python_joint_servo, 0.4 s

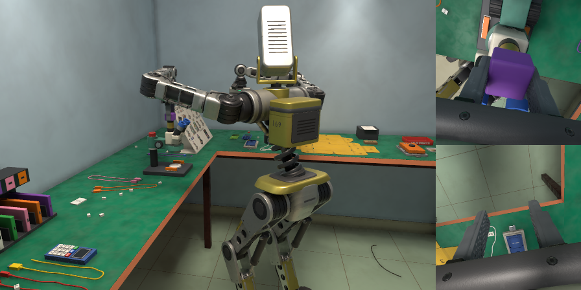R joints 103 33 -85 92 101 -101 104, 461 -133 272, 0 0 -100, 69 73 0, 48. L joints 113 47 -101 88 104 -96 -93, 487 256 272, 2 1 -100, 72 -69 1, 41. Torso joints 359. Base. Camera -917 867 540, 82 -51 -26, -53 -85 -1
right.servo_j([1.790, 0.579, -1.484, 1.603, 1.761, -1.766, 1.808])
right.gripper.move(0.048)
left.servo_j([1.972, 0.815, -1.766, 1.537, 1.814, -1.670, -1.626])
left.gripper.move(0.041)
torso.move(0.359)
base.move(0.000, 0.000, 0.000)

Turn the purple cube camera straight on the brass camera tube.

right.servo_j([1.790, 0.580, -1.484, 1.604, 1.761, -1.765, 1.808])
left.servo_j([1.976, 0.812, -1.759, 1.534, 1.818, -1.678, -1.639])
left.gripper.move(0.001)
